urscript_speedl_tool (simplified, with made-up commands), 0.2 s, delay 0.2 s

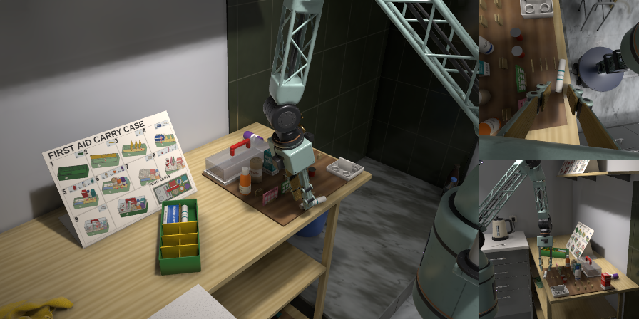R 201 791 1054, 26 96 14, 47 0 -88, 44. Camera 847, 0 52 85, 100 0 0

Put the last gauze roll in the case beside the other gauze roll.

speedl(in_tool([-0.002, 0.002, 0.018, -0.02, 0.01, 0.00]), a=5)
rq_move(236)
